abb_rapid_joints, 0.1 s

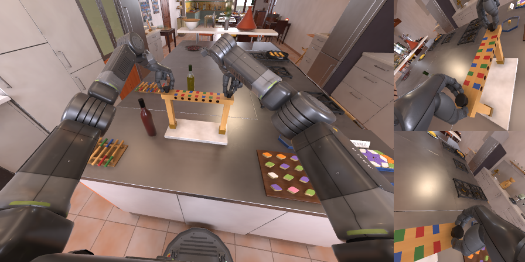R joints 90 5 -66 50 36 -102 76, 656 -110 294, 0 -1 -100, 73 -69 1, 30, tips 14 24 124, 24 68 125, 7 70 125, -10 40 58, -22 40 53. L joints 86 16 -40 35 66 -81 -33, 683 199 290, 0 0 -100, -73 69 0, 30, tips 16 -24 124, 24 -69 125, 6 -69 125, -10 -40 58, -22 -41 52. Torso joints 392. Base. Head 4 45. Camera 77 7 606, 70 4 -71, 6 -100 0
T_ROB_R: MoveAbsJ [90.3,4.7,-66.4,49.7,36.0,-101.8,76.0], vmax, fine, tool0;
T_ROB_R: g_MoveTo 30.3;
T_ROB_R: Set_thumb [14.2,24.0,124.0];
T_ROB_R: Set_index [23.9,68.3,124.8];
T_ROB_R: Set_middle [6.6,70.2,125.3];
T_ROB_R: Set_ring [-9.8,40.2,57.9];
T_ROB_R: Set_little [-21.8,39.9,52.5];
T_ROB_L: MoveAbsJ [86.3,16.2,-40.0,34.6,65.8,-81.4,-33.5], vmax, fine, tool0;
T_ROB_L: g_MoveTo 30.3;
T_ROB_L: Set_thumb [16.4,-23.9,124.4];
T_ROB_L: Set_index [24.3,-69.3,125.4];
T_ROB_L: Set_middle [5.6,-69.0,125.0];
T_ROB_L: Set_ring [-9.8,-40.2,57.6];
T_ROB_L: Set_little [-22.0,-40.9,52.2];
Set_torso [391.8];
Set_base [0.0,0.0,0.0];
Set_head [3.6,45.0];

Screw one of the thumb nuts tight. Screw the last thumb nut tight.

T_ROB_R: MoveAbsJ [89.0,8.1,-65.7,55.4,37.5,-98.9,70.1], vmax, fine, tool0;
T_ROB_R: g_MoveTo 36.7;
T_ROB_R: Set_thumb [14.2,20.0,124.0];
T_ROB_R: Set_index [23.9,72.3,124.8];
T_ROB_R: Set_middle [6.6,74.2,125.3];
T_ROB_R: Set_ring [-9.7,40.0,57.3];
T_ROB_R: Set_little [-20.9,40.5,51.8];
T_ROB_L: MoveAbsJ [83.8,18.4,-41.1,43.1,61.9,-80.4,-20.6], vmax, fine, tool0;
T_ROB_L: g_MoveTo 38.7;
T_ROB_L: Set_thumb [15.4,-18.9,124.4];
T_ROB_L: Set_index [24.3,-75.3,125.4];
T_ROB_L: Set_middle [5.6,-75.0,125.0];
T_ROB_L: Set_ring [-9.8,-40.2,58.6];
T_ROB_L: Set_little [-21.0,-40.9,53.2];
Set_head [3.4,45.0];
